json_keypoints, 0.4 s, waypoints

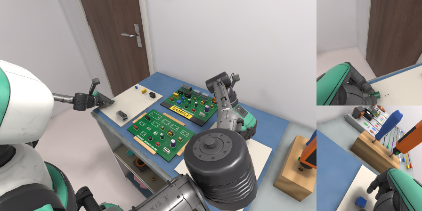R 670 -270 60, 0 0 -100, 0 -100 0, 21, tips 15 21 124, 15 71 125, 7 44 74, -10 40 66, -21 39 59. L 489 346 37, 65 -9 -75, -13 -99 0, 0, tips 15 -37 125, 16 -54 126, 6 -43 74, -10 -40 66, -22 -39 59. Base. Camera 219 -349 551, 51 57 -64, 69 -72 -10
{"right": {"points": [669.3, -269.3, 180.2, 669.6, -249.0, 60.1, 669.6, -290.2, 60.2], "thumb": [15.2, 21.3, 124.3], "index": [15.4, 71.4, 125.5], "middle": [6.7, 43.6, 74.0], "ring": [-9.8, 39.9, 65.9], "little": [-21.4, 39.2, 59.4]}, "left": {"points": [411.4, 356.8, 128.0, 488.1, 336.5, 37.5, 490.7, 356.4, 37.5], "thumb": [14.7, -36.8, 125.4], "index": [16.3, -53.9, 126.3], "middle": [6.3, -43.4, 74.3], "ring": [-9.5, -39.8, 65.9], "little": [-21.6, -39.5, 59.5]}, "base": [0.0, 0.0, 0.000]}

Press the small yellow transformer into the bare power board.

{"right": {"points": [670.7, -268.6, 179.7, 670.9, -248.3, 59.6, 670.9, -289.6, 59.7], "thumb": [15.2, 21.6, 124.3], "index": [15.2, 71.3, 125.5], "middle": [6.7, 43.6, 74.1], "ring": [-9.9, 40.2, 65.4], "little": [-20.7, 39.3, 59.0]}, "left": {"points": [413.5, 356.9, 124.3, 489.8, 336.4, 33.4, 492.4, 356.4, 33.3], "thumb": [15.7, -47.4, 121.8], "index": [18.1, -43.7, 122.8], "middle": [6.3, -43.5, 69.4], "ring": [-9.4, -40.1, 61.0], "little": [-20.6, -39.5, 56.5]}, "base": [0.0, -0.1, 0.000]}
